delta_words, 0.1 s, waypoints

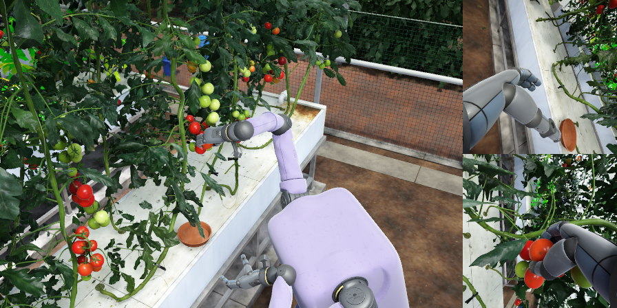R -93 934 1470, -19 71 67, -98 -20 -7, 34, tips 17 22 105, 26 72 108, 7 72 108. L 0 1223 1106, -54 17 83, 66 -52 54, 83, tips 17 11 104, 26 -92 107, 7 -92 107. Camera 1412, 0 56 83, 100 1 0

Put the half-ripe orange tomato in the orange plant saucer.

R right 3 up 1 near 1 tipaway 0 close 16t501512496i500474493m500481496 L right 3 up 1 near 1 tipaway 0
